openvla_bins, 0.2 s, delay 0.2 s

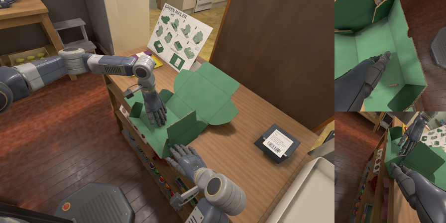R 58 230 577, -8 62 78, -35 -75 56, 30, tips 55 104 75, 27 144 97, 3 154 101, -17 145 98, -40 123 85. L -105 -1 740, -47 33 82, -72 -69 -14, 29, tips 55 -104 74, 26 -142 99, 4 -153 102, -17 -145 98, -40 -123 85. Base. Camera 1485, 7 -63 -77

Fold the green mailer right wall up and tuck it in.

128 144 132 150 134 145 83 128 128 128 128 128 128 128 128 128 128 128 128 128 128 128 128 128 128 128 128 128 67 128 128 128 128 128 128 129 128 128 128 128 128 128 128 128 128 128 128
